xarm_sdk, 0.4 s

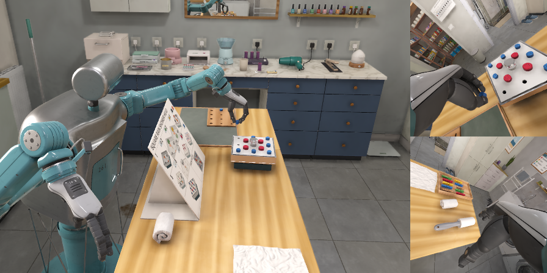R 465 -553 1073, 0 0 -100, 87 -50 0, 96, tips 15 -12 123, 21 106 124, 4 106 125. L 606 361 973, 0 0 -100, -94 -35 0, 11, tips 16 -35 124, 24 -60 125, 6 -61 126. Base. Camera 836 -1047 1588, -23 87 -44, 97 26 1
right.set_servo_cartesian([465.1, -552.6, 1072.9, 179.9, 0.1, 59.9])
right.set_gripper_position(850)
right.move_thumb(15.0, -12.0, 123.1)
right.move_index(21.2, 105.6, 124.3)
right.move_middle(4.0, 106.3, 125.3)
left.set_servo_cartesian([606.2, 361.3, 973.0, 179.8, 0.2, -69.7])
left.set_gripper_position(93)
left.move_thumb(16.1, -34.7, 124.4)
left.move_index(24.1, -59.8, 124.7)
left.move_middle(6.4, -60.7, 125.5)
base.move(0.0, 0.0, 0.0)

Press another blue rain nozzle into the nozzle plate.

right.set_servo_cartesian([465.5, -552.6, 1072.2, 180.0, 0.0, 59.9])
left.set_servo_cartesian([628.8, 274.6, 966.3, 180.1, -0.1, -78.3])
left.set_gripper_position(0)
left.move_thumb(15.9, -42.6, 122.2)
left.move_index(23.4, -57.2, 124.0)
left.move_middle(6.0, -55.3, 123.5)
